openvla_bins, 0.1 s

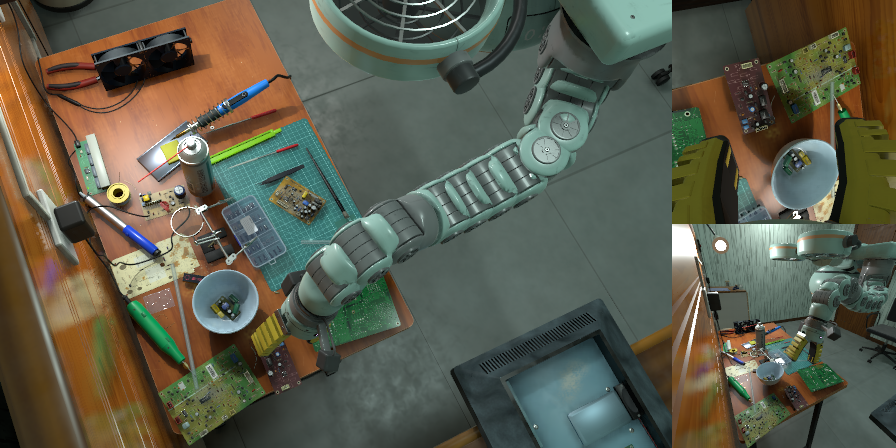R -73 171 984, -39 57 72, -82 14 -55, 58. Camera 1167, 9 -36 -93

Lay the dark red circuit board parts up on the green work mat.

127 131 134 128 128 128 166
